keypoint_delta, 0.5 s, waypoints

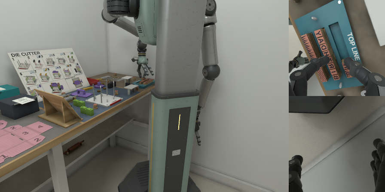R 390 774 1201, 5 100 2, -42 0 91, 126, tips 0 -75 145, 23 74 147, 0 74 147, -23 74 147. L -11 322 1360, 2 98 -22, -58 19 79, 26, tips 0 23 146, 23 -101 130, 0 -21 147, -23 -101 130. Base. Camera 1207, 1 34 94, 100 -2 0

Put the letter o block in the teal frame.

R500500500t500500500i500500500m500500500r500500500 L509500436500500505423498500t500500500i500499499m500501500r500500500 B499500500
